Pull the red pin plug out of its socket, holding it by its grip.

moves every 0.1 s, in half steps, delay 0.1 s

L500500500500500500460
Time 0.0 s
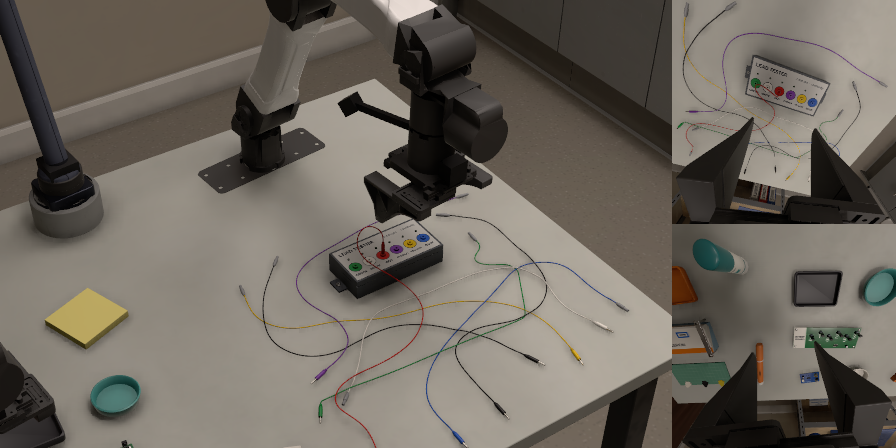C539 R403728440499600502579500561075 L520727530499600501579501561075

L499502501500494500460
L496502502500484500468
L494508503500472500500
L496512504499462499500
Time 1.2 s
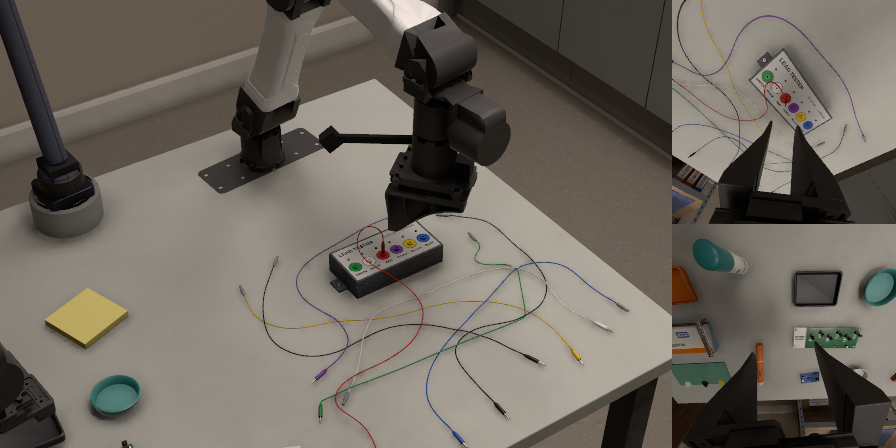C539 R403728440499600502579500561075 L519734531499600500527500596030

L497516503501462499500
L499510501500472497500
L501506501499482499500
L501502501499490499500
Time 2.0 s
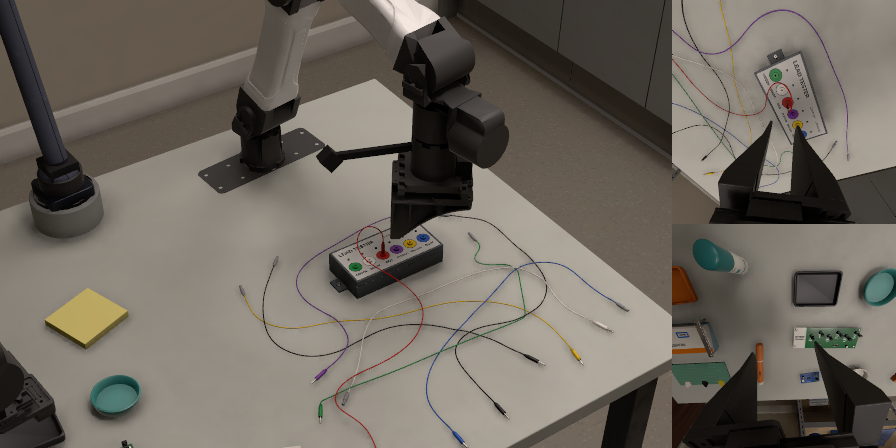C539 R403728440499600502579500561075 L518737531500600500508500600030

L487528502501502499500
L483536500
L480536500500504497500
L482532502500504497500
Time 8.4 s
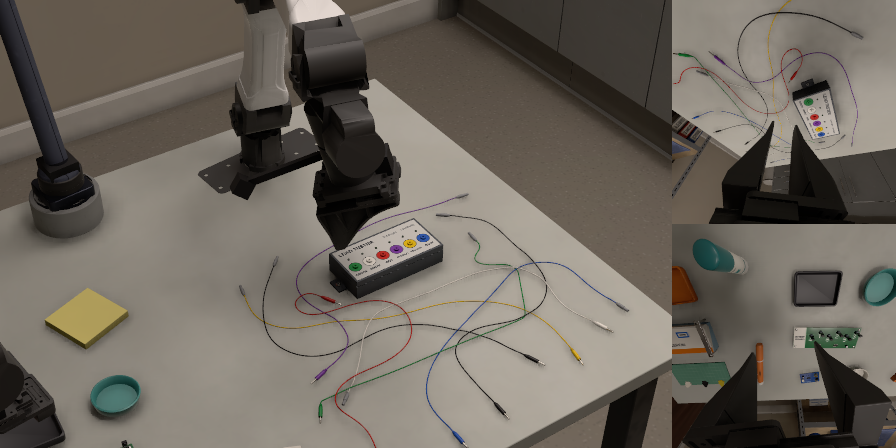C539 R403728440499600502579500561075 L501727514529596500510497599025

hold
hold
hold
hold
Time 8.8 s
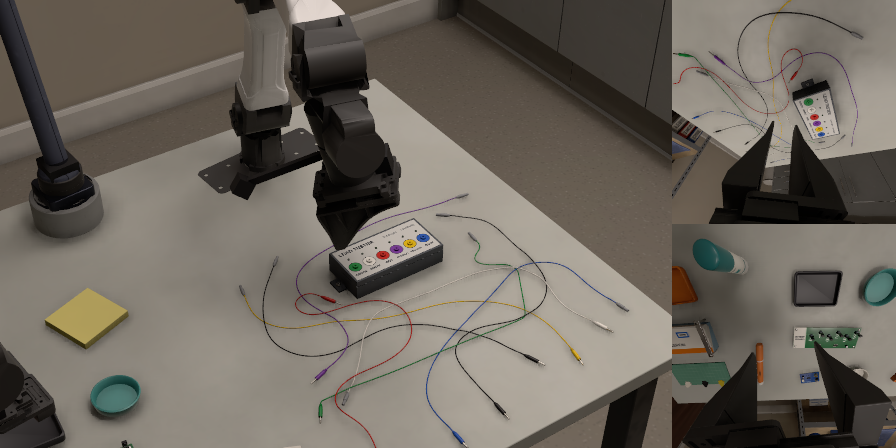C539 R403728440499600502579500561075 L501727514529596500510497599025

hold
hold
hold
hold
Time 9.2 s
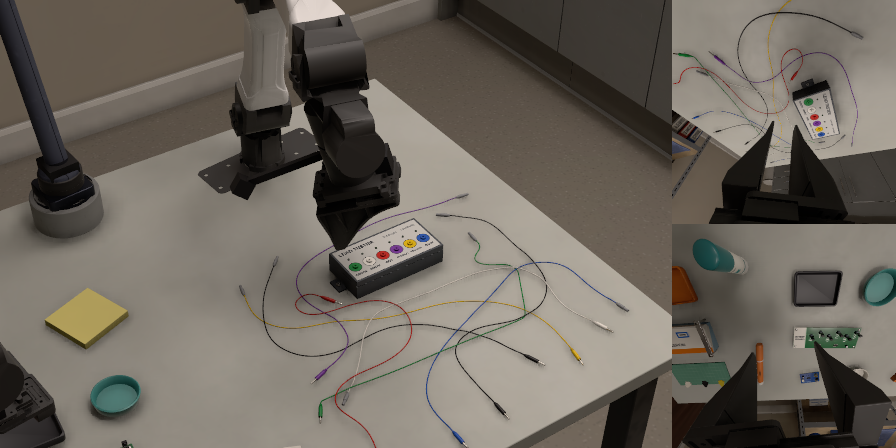C539 R403728440499600502579500561075 L501727514529596500510497599025

hold
hold
hold
hold
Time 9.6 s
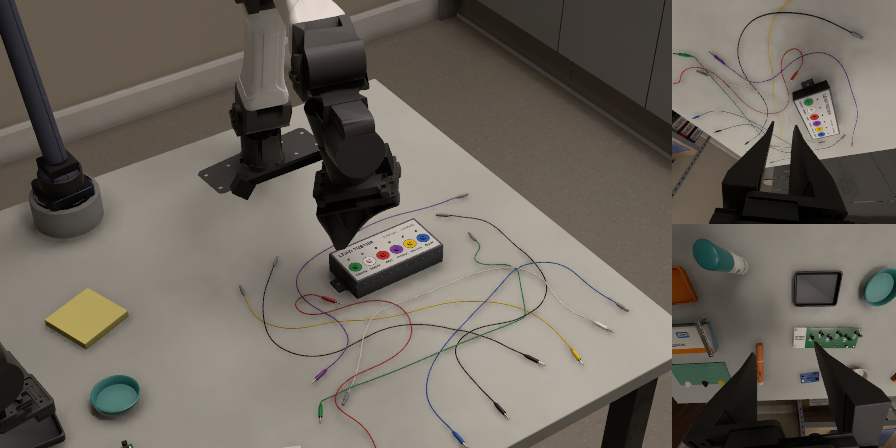C539 R403728440499600502579500561075 L501727514529596500510497599025

hold
hold
hold
hold
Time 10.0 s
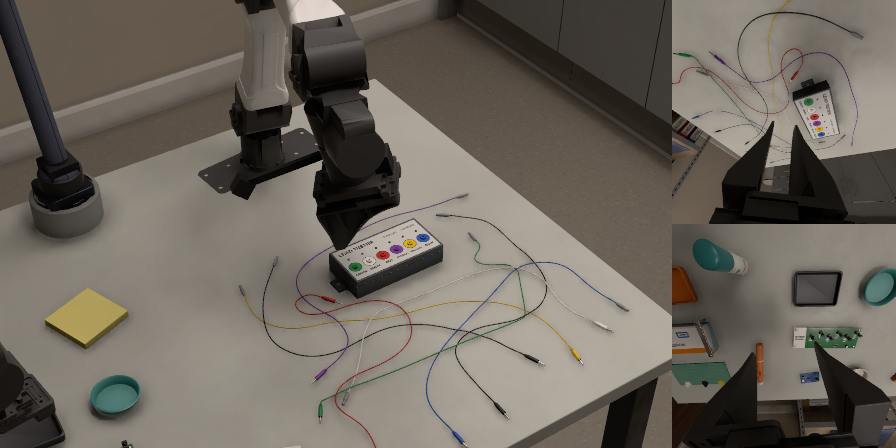C539 R403728440499600502579500561075 L501727514529596500510497599025

done
